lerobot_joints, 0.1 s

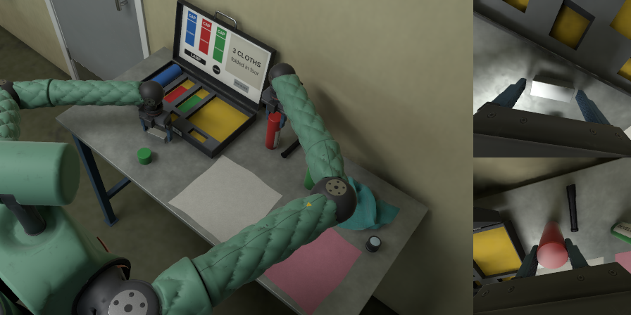R joints 91 21 -94 76 92 -86 55, 913 -13 138, 0 0 -100, 0 -100 0, 50. L joints 54 62 -62 119 73 -93 66, 649 335 29, 0 0 -100, 23 -97 0, 98. Torso joints 667. Base. Camera -34 -569 1317, 49 37 -79, 64 -77 3
{"right_j1.pos": 91.0, "right_j2.pos": 21.0, "right_j3.pos": -94.5, "right_j4.pos": 75.8, "right_j5.pos": 91.8, "right_j6.pos": -86.1, "right_j7.pos": 55.1, "right_grip.pos": 45, "left_j1.pos": 53.6, "left_j2.pos": 62.0, "left_j3.pos": -62.0, "left_j4.pos": 118.8, "left_j5.pos": 72.7, "left_j6.pos": -93.4, "left_j7.pos": 65.6, "left_grip.pos": 89, "t1.pos": 667.4, "forward.pos": 0.0, "left.pos": 0.0, "turn_left.pos": 0.0}

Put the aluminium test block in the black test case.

{"right_j1.pos": 90.5, "right_j2.pos": 21.0, "right_j3.pos": -94.6, "right_j4.pos": 75.8, "right_j5.pos": 91.5, "right_j6.pos": -85.6, "right_j7.pos": 55.1, "right_grip.pos": 39, "left_j1.pos": 53.6, "left_j2.pos": 61.9, "left_j3.pos": -62.0, "left_j4.pos": 118.7, "left_j5.pos": 72.8, "left_j6.pos": -93.4, "left_j7.pos": 65.6, "left_grip.pos": 83, "t1.pos": 666.2, "forward.pos": 0.1, "left.pos": 0.0, "turn_left.pos": 0.0}
